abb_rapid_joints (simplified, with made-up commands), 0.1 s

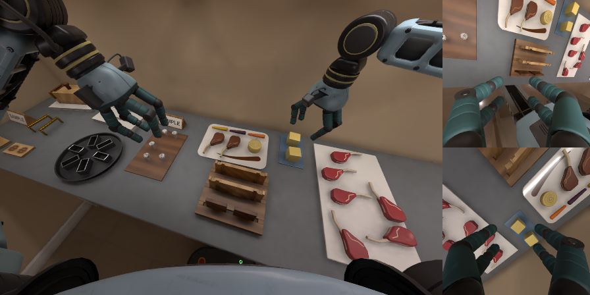R joints 135 55 -123 104 115 -89 11, 453 -258 225, 0 1 -100, 86 51 1, 58, tips 19 -38 131, 19 37 131, -19 37 131, -19 -37 131. L joints 83 56 -47 116 -61 105 -28, 364 159 297, -8 -39 -92, -11 -91 39, 40, tips 19 28 131, 19 -28 131, -19 -28 131, -19 28 131. Torso joints 716. Base. Head 0 52. Camera 129 0 530, 62 0 -79, 0 -100 0
T_ROB_R: MoveAbsJ [134.6,54.7,-123.2,104.5,115.1,-88.6,11.4], v10, fine, tool0;
T_ROB_R: g_MoveTo 58.4;
T_ROB_R: Set_thumb [18.6,-37.8,130.9];
T_ROB_R: Set_index [18.6,36.8,131.2];
T_ROB_R: Set_middle [-18.6,36.8,131.2];
T_ROB_R: Set_ring [-18.6,-37.1,131.2];
T_ROB_L: MoveAbsJ [82.8,56.2,-47.2,116.3,-61.3,105.3,-27.8], v10, fine, tool0;
T_ROB_L: g_MoveTo 39.5;
T_ROB_L: Set_thumb [18.6,27.9,131.0];
T_ROB_L: Set_index [18.6,-27.8,131.2];
T_ROB_L: Set_middle [-18.6,-27.9,130.9];
T_ROB_L: Set_ring [-18.6,27.9,130.9];
Set_torso [716.3];
Set_base [0.0,0.0,0.0];
Set_head [0.1,51.6];

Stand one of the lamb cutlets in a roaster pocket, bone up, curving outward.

T_ROB_R: MoveAbsJ [131.8,63.9,-125.1,99.9,107.5,-90.2,14.7], v400, fine, tool0;
T_ROB_R: g_MoveTo 58.8;
T_ROB_R: Set_thumb [18.6,-37.4,131.0];
T_ROB_R: Set_index [18.6,36.9,131.4];
T_ROB_R: Set_middle [-18.6,36.9,131.4];
T_ROB_R: Set_ring [-18.6,-37.1,131.4];
T_ROB_L: MoveAbsJ [83.8,48.7,-47.9,111.4,-61.9,100.3,-27.1], v300, fine, tool0;
T_ROB_L: g_MoveTo 41.6;
T_ROB_L: Set_thumb [18.6,28.9,130.8];
T_ROB_L: Set_index [18.6,-29.6,131.2];
T_ROB_L: Set_middle [-18.6,-29.7,130.9];
T_ROB_L: Set_ring [-18.6,29.7,131.0];
Set_base [-0.3,-0.1,0.0];
Set_head [0.3,51.7];
